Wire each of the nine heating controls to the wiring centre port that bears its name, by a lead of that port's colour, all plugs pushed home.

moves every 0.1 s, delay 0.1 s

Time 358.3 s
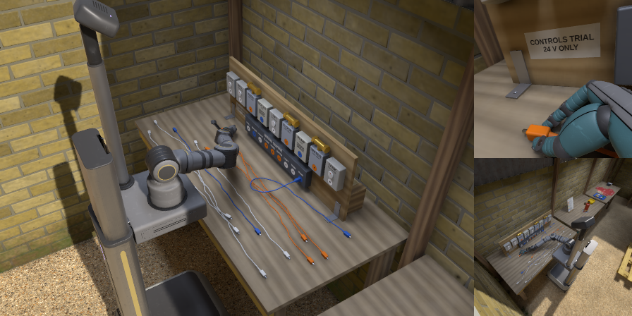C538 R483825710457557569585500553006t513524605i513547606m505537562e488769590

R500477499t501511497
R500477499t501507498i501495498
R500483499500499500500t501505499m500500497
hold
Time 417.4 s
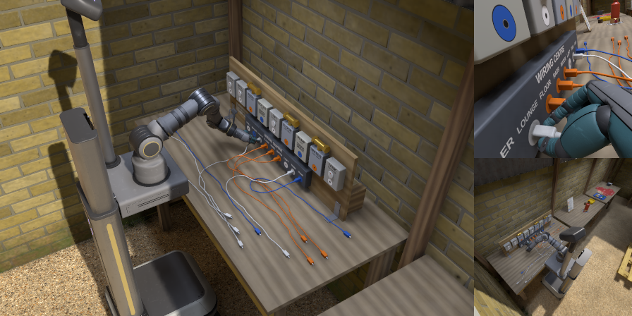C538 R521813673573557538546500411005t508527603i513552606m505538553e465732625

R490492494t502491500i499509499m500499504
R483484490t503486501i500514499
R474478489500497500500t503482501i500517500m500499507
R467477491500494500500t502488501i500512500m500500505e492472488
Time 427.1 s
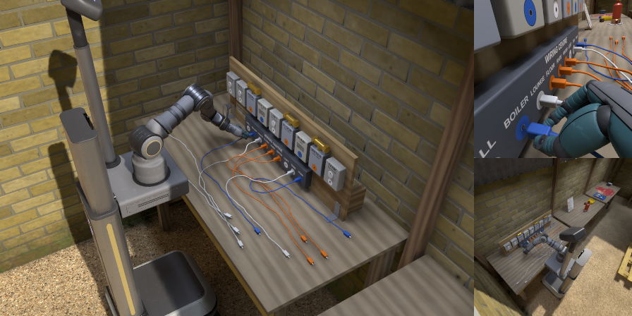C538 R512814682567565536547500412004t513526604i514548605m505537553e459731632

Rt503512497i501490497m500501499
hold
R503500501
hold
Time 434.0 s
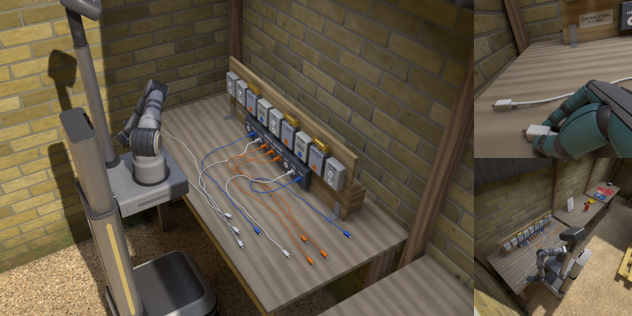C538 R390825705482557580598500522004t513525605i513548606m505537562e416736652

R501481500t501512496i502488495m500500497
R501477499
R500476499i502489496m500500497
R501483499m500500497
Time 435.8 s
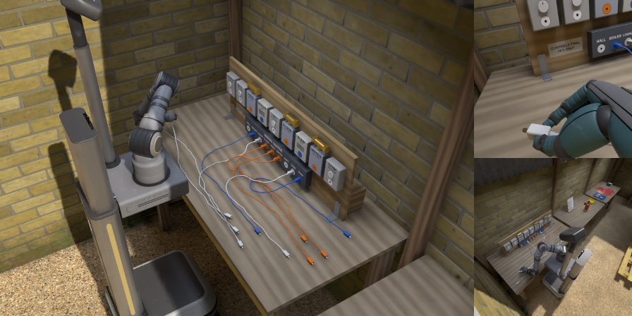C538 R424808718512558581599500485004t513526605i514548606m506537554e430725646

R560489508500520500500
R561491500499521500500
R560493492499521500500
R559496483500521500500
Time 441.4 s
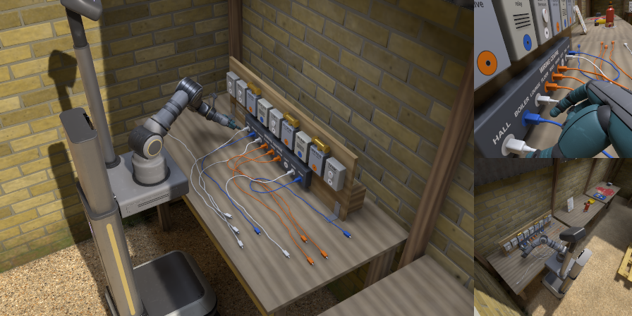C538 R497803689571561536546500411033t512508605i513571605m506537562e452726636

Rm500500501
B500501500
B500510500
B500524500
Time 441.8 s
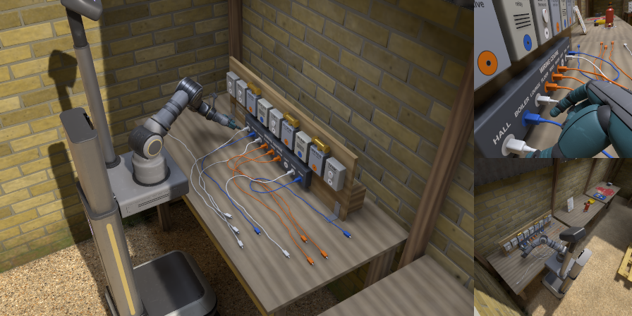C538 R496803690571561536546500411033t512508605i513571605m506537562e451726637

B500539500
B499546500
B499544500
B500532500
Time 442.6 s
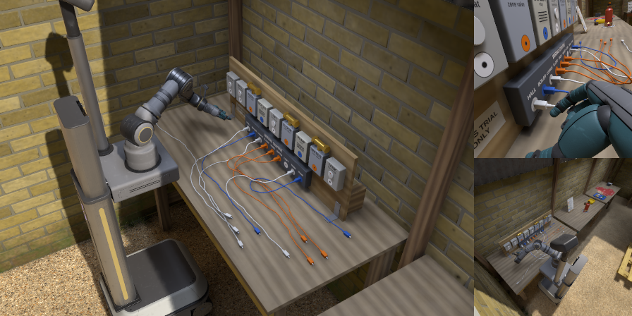C538 R486803708571561536546500411033t512508605i513571605m506537562e440726655

hold
hold
hold
R503499491497498500500
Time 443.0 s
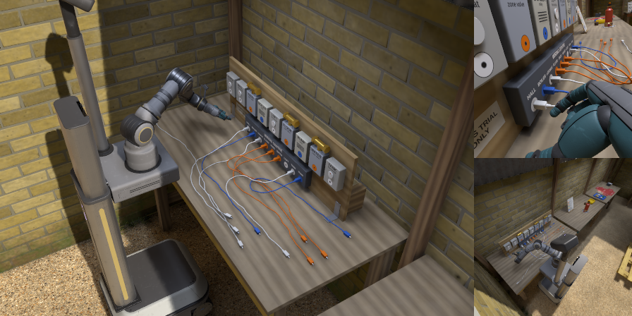C538 R485803709571561536546500411033t512508605i513571605m506537562e440726655

R506499483493495501500
R510499474488492501500
R512499469486490502500
R513499465484489502500
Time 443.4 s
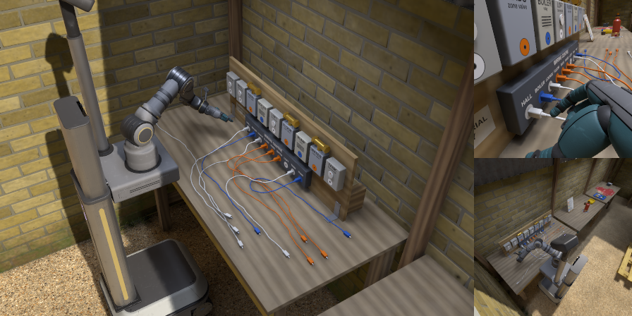C538 R488804701567566534554489416033t512508605i513571605m506537562e442722651

R513499464483489502500
R514499463482489501500
R514499462482488501500
R514499462483488502500
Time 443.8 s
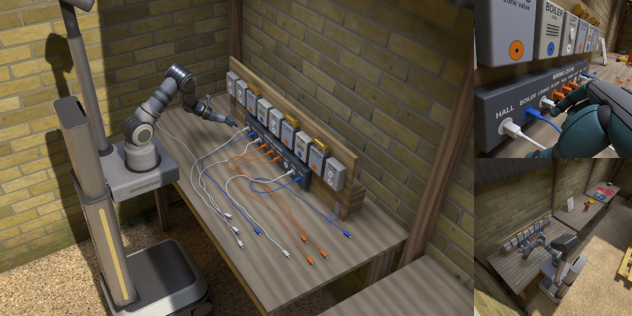C538 R493804687561574528566472430033t512508605i513571605m506537562e443715645

R513499462483488502500
R513499463483489502500
R513499463482489502500
R514499463482489502500
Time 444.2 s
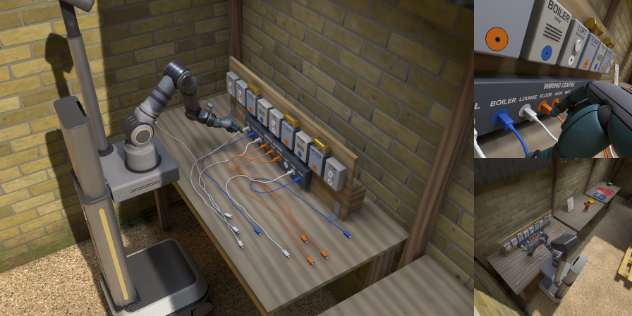C538 R498803673556581520576460449033t512508605i513571605m506537562e442709638

R514500463483488502500
R514500463483488501500
R513500463483488501500
R513500463482488502500
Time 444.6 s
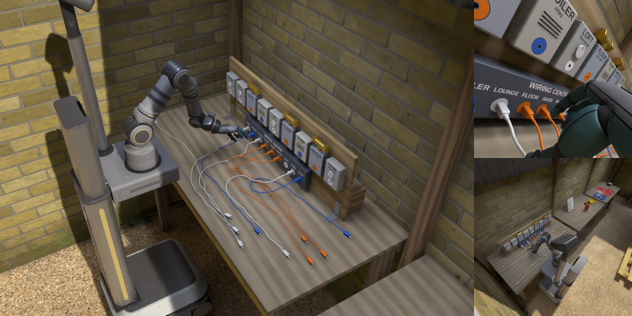C538 R503804659552585509583452471033t512508605i513571605m506537562e442705632

R513500463483488502500
R513500463483489502500
R513500463483489502500e502495483
R513500464482488502500
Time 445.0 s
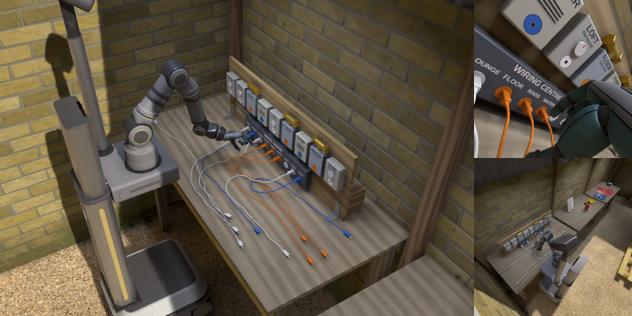C538 R507804647550586499586450493033t512508605i513571605m506537562e442703628

R513500463482488501500
R512500463483488501500
R511500462483488502500
R509500461483488502500
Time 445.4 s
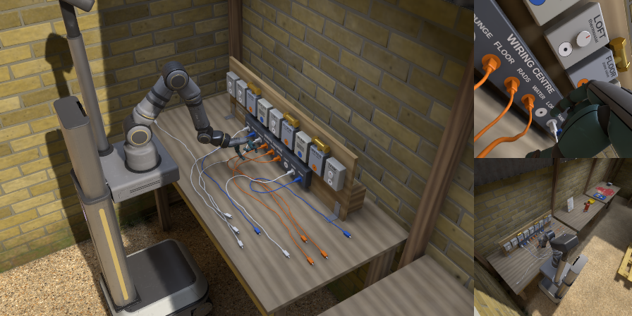C538 R512804633550586487586452518033t512508605i513571605m506537562e442702623

R507500460483488502500
R505500459483488501500
R502501457482489502500
R497501455482489502500
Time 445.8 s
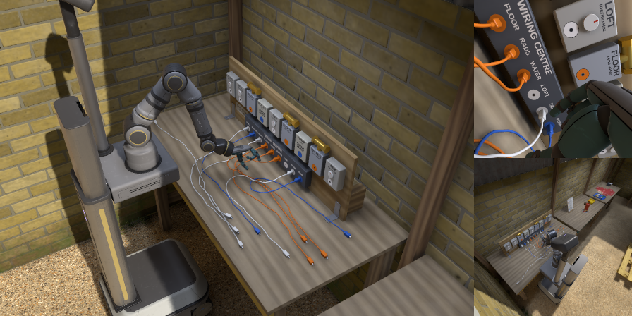C538 R515804615552582474582462544033t512508605i513571605m506537562e443701616

R492501453483488502500
R484502450484488501500
R478504449484489501500
R473507450485490502500
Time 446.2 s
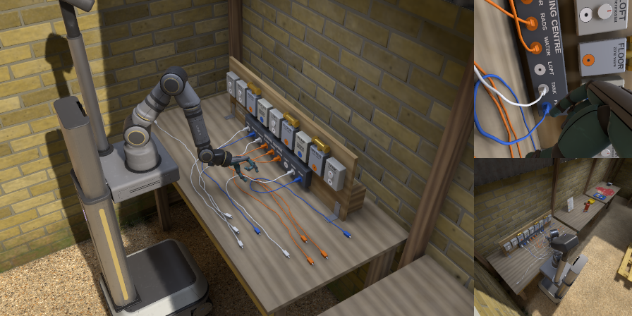C538 R510805596555575465574475562033t512508605i513571605m506537562e443701609

R471511453486491502500
R470515457487491502500
R470518461488492501500
R470519463488492501500
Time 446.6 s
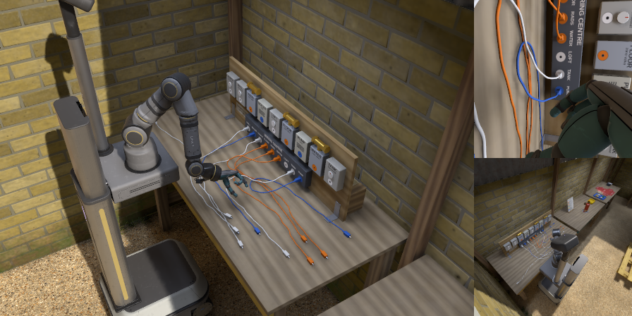C538 R499809579559570459566488574033t512508605i513571605m506537562e447704602

R471519465489493501500
R474517470491494501500
R479514477493495501500
R488508487
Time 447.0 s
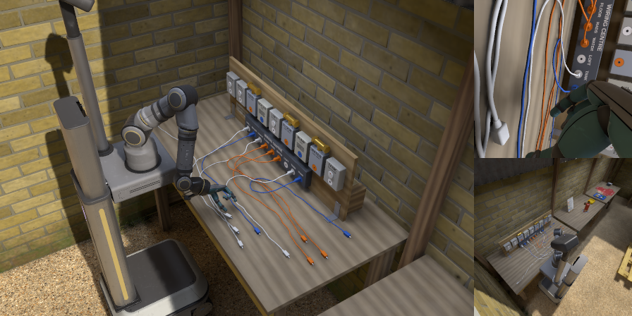C538 R490815568562565456560497580033t512508605i513571605m506537562e451710597

hold
R500501499499500500500
hold
hold
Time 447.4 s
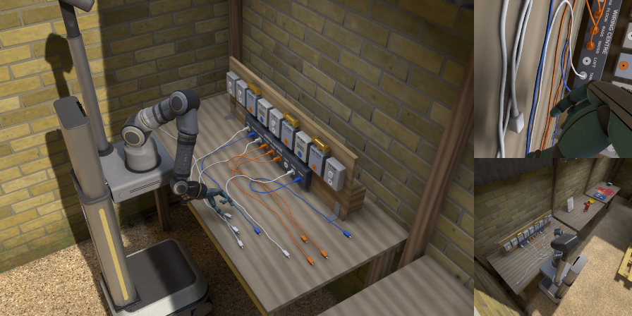C538 R488817566562564455559500581033t512508605i513571605m506537562e453713594

R500502501t501501499i500496500
R500504502t501504499i500494500
R500508502t500504500
R500511502t500505500i500495500
R500515501t500505500i500495500
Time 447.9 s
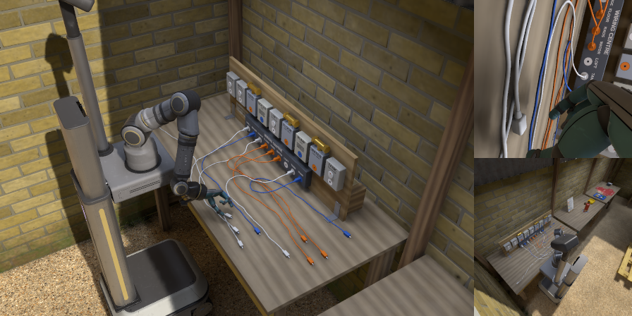C538 R488819566562564455559500581027t513511604i513565605m506537562e455715594

R501516501t500504500
R501515501t500504500i500496500
R500512501t500504500i500496500
R500507500t500504500i500496500
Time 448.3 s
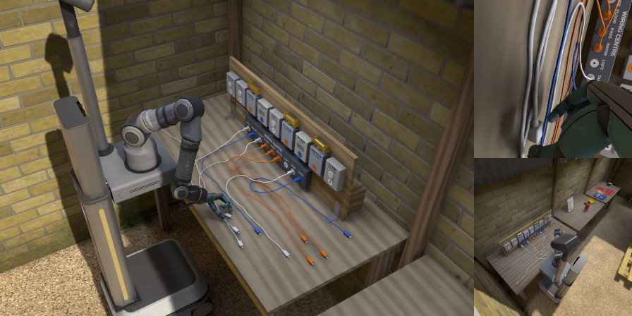C538 R488824566562564455559500581021t513515604i513561605m506537562e457719592

Rt500504500i500496500
Rt500504500i500496500
Rt501504500i500496500
Rt501505500i500496500
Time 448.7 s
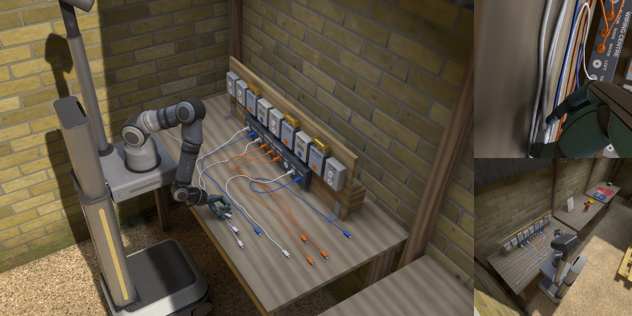C538 R488826566562564455559500581015t512519604i513556605m506537562e458721592

Rt501505500i500496500
R500497501t501505500i500496500
R500493501t501505500i500495500
R501487500t501505500i501495500
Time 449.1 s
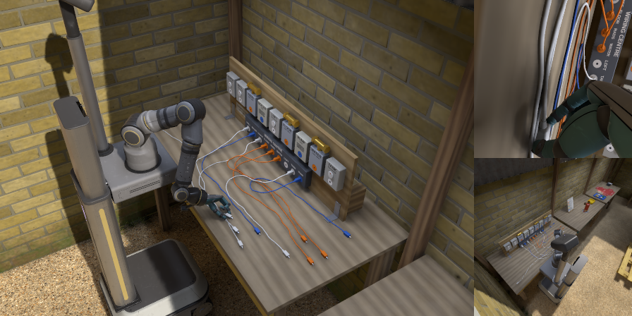C538 R488825566562564455559500581008t512523605i513551605m506537562e458720592

R501481500t500505500i500495500
R501477500t500502499i500498499
R500477501t501506498i501494498m500500498
R500484500t501510497i502490496m500500497
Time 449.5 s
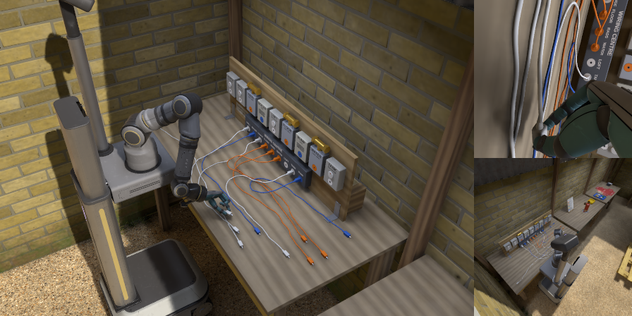C538 R488818566562564455559500581005t513525605i513549606m506537562e453713594

Rt501511497i502490496
Rt501511497i502489496m500500497
Rm500500497
hold
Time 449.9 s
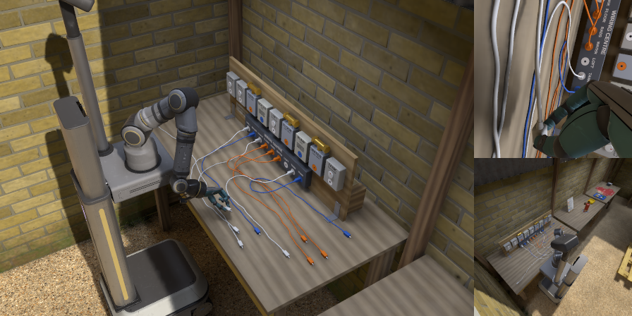C538 R488815566562564455559500581004t513526604i514548605m506537559e452711595

Rm500500497 B500499500
B500491500
B500476500
Rm500500498 B500460500
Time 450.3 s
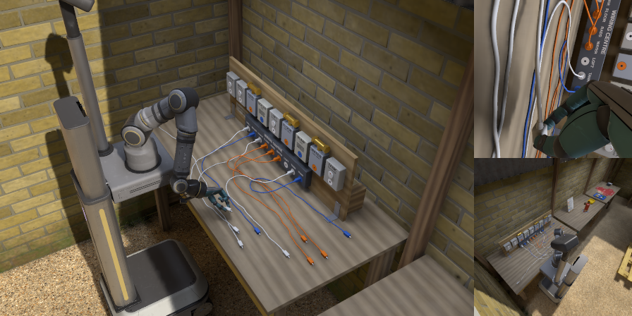C538 R488815566562564455559500581004t513526604i514548605m506537556e453711594

B500450500
B500448500
Rm500501498 B500453500
B500465500
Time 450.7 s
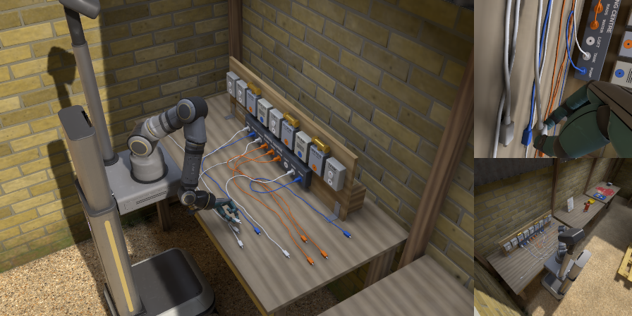C538 R498815548562564455559500581004t513526604i514548605m506537554e462711577

B500482500
hold
hold
hold
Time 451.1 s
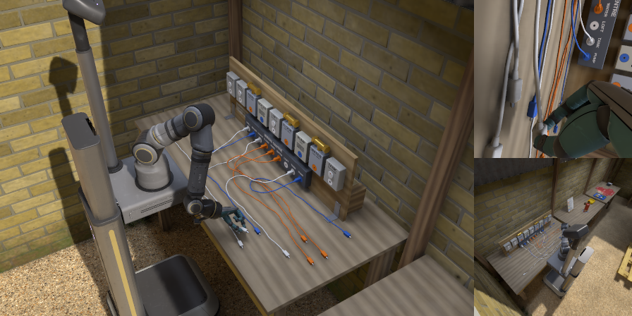C538 R503815540562564455559500581004t513526604i514548605m506538553e467711569

hold
hold
hold
R509496507500496500500
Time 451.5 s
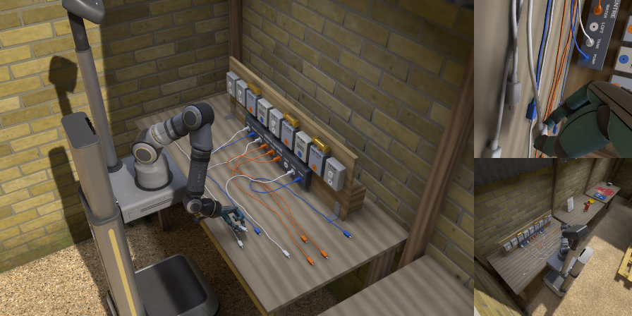C538 R503815540562564455559500581004t512526604i514548605m506538553e467711569

R520492515500492500500
R532487525500487501500
R540484532500483501500
R544482536500481501500
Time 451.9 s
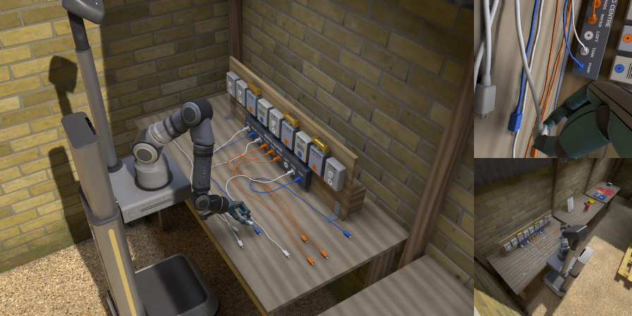C538 R513811549568565465546500589004t512526604i514548605m506538553e465708574

R545482538500480501500
R543483542500479501500
R539485545500479501500
R533488549500478501500t503511497
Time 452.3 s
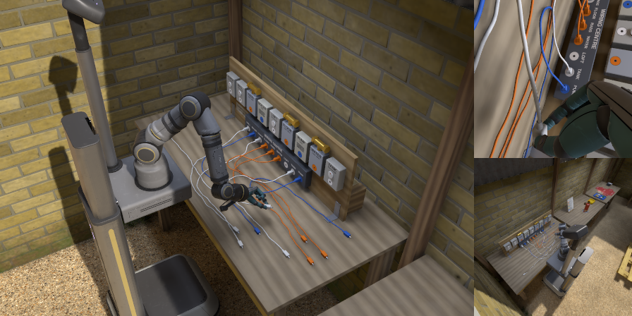C538 R529805565574565484521501598004t512526604i514548605m506538553e464706579

R526491552500478500500
R518495556500478500500
R511499559501479501500
R503502561501479501500
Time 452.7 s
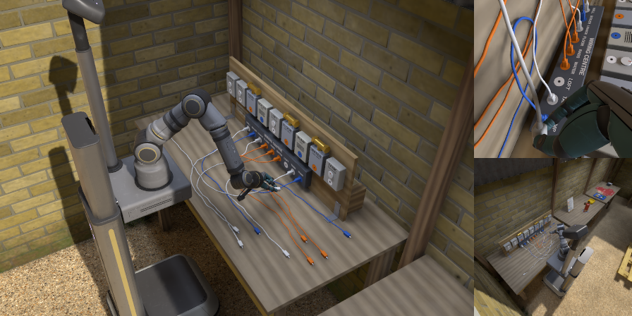C538 R537803586575566505493501600004t514526604i514548605m506538553e466707584

R499505561500480501500
R499507558500480501500
R503510555500481501500
R510513548501482501500
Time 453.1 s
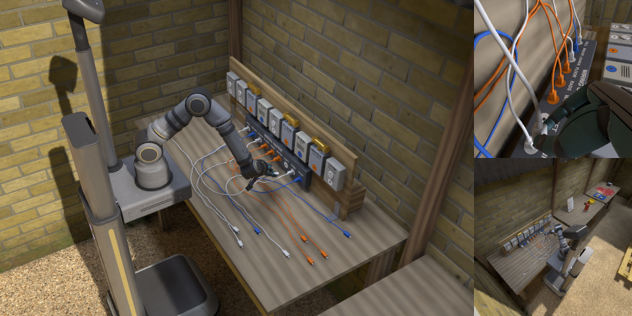C538 R536806609570567524467501595004t514526604i514548605m506538553e468711590

R515516542500484500500
R517516533500486500500
R515514524500489500500
R510508514
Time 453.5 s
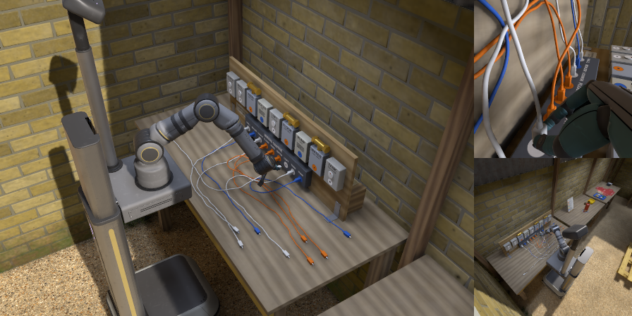C538 R542811623564567537450500587004t514526604i514548605m506538553e474721594

hold
R501500501500500500500
hold
hold
R502500499
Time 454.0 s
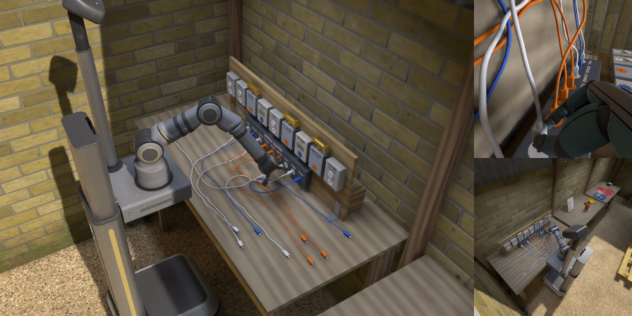C538 R543812625563568538449500586004t514526604i514548605m506538553e475722595

R504499500500499501500
R505499501
R504500501
R504500502
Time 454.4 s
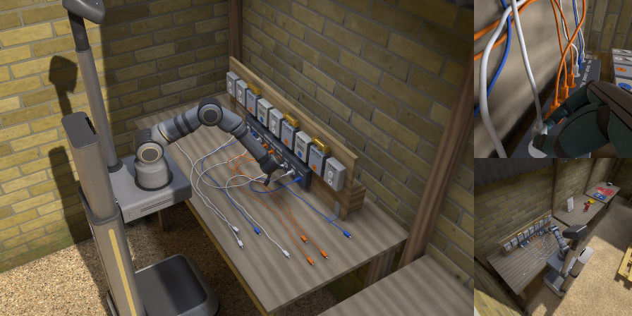C538 R544812625562568539448500585004t514526604i514548605m506538553e475724595

R504500502
R504499502
R504499502
R504500502t500511497
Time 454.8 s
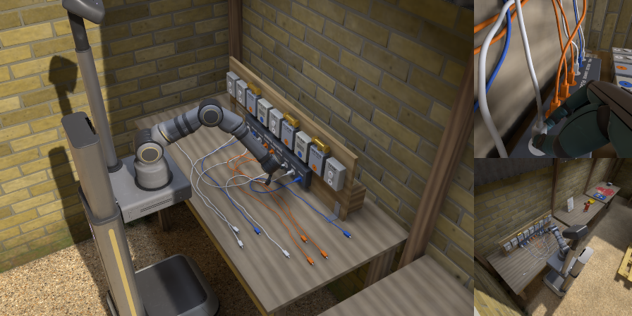C538 R545812626562568539448500585004t514527604i514548605m506538553e476724595

hold
hold
R500500499
R497500498
R495500496
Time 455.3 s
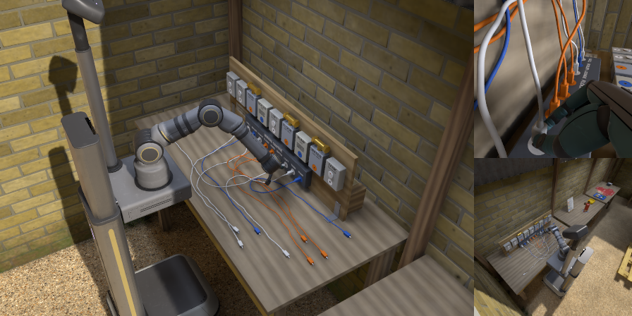C538 R545812626562568539448500585004t514527604i514548605m506538553e476724595

R495499496
hold
hold
hold
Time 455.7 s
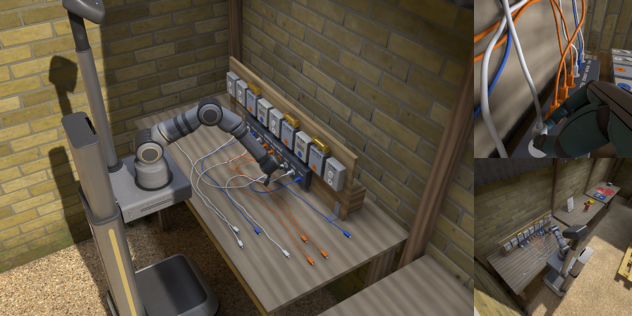C538 R544812625562568538448500585004t513527604i514548605m506538553e475723594

hold
R499500500
R499500501500501500500
R499501502500502500500
R501501502500502500500
R502501502
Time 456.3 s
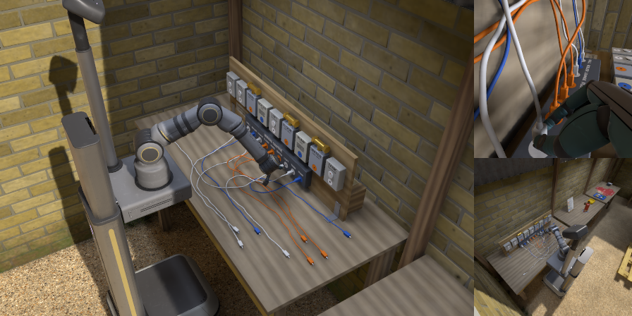C538 R543812625563568537449500586004t513527604i514548605m506538553e475723595

R503500502
R503500502
R504500502
R504500502
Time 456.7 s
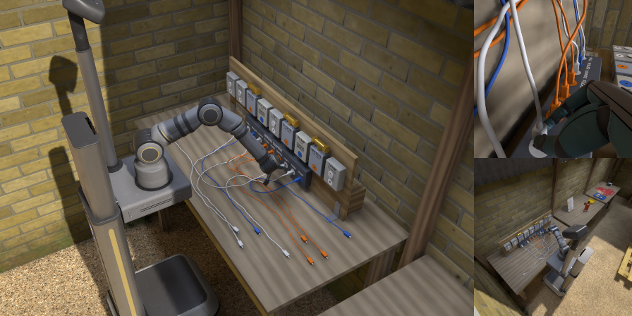C538 R545813626563568537450500586004t513527604i514548605m506538553e475723595

R504499502
hold
hold
hold
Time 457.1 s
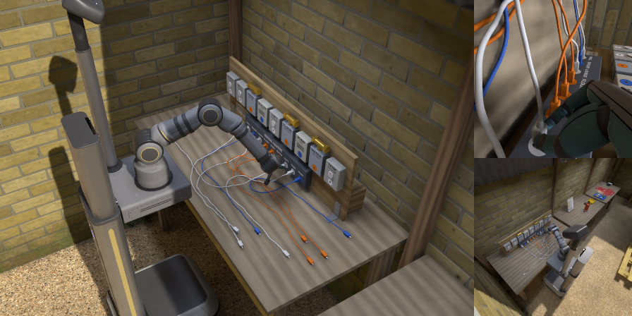C538 R545812626563568537450500586004t514527604i514548605m506538553e475724595

R503501502t501516494i502485494
R504501502t501518493i502483493
R506501503t501519493i503482493
R507500503
hold
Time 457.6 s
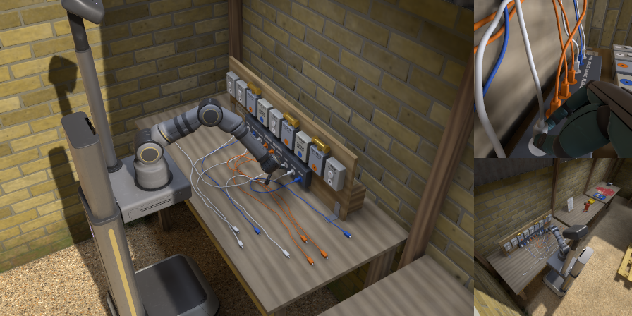C538 R545812626563568537450499586003t514528604i513549605m506538553e476724595

R506501503
hold
hold
R502502501t500516495i503484494
R498501498t499514495i502485494
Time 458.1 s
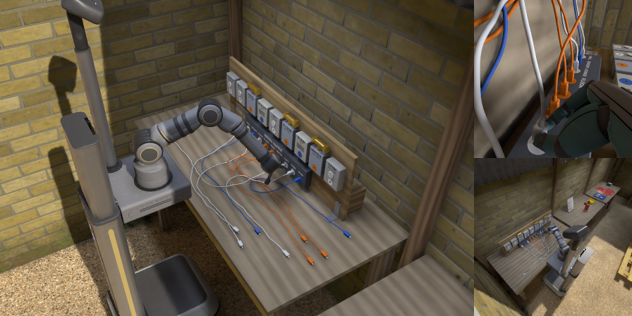C538 R545812626563568537449499586003t514528604i514548605m506538553e475724595

R495501497t499513496i502486495
R494499496t500512496i502487495
R493499495
R494499495t502511496i502488495
